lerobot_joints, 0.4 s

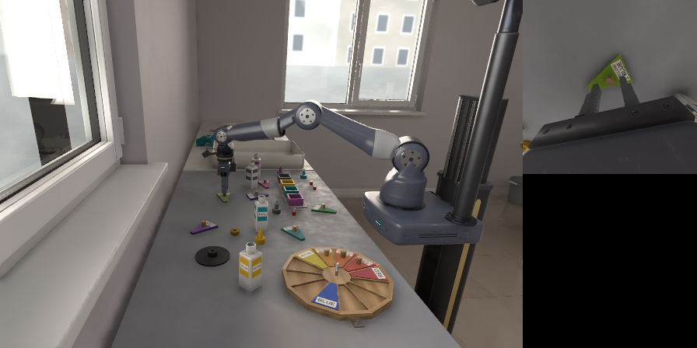R joints 22 77 26 0 77 -15, 685 -247 45, 1 0 -100, -12 -99 0, 37. Torso joints 501. Base. Camera 678 1009 531, -11 -94 -32, -99 10 3
{"j1.pos": 21.6, "j2.pos": 76.7, "j3.pos": 25.5, "j4.pos": 0.1, "j5.pos": 77.4, "j6.pos": -14.9, "grip.pos": 34, "t1.pos": 501.2, "forward.pos": 0.0, "left.pos": 0.0, "turn_left.pos": 0.0}

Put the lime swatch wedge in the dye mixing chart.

{"j1.pos": 21.6, "j2.pos": 78.9, "j3.pos": 25.4, "j4.pos": 0.1, "j5.pos": 75.2, "j6.pos": -14.8, "grip.pos": 34, "t1.pos": 501.2, "forward.pos": 0.0, "left.pos": 0.0, "turn_left.pos": 0.0}
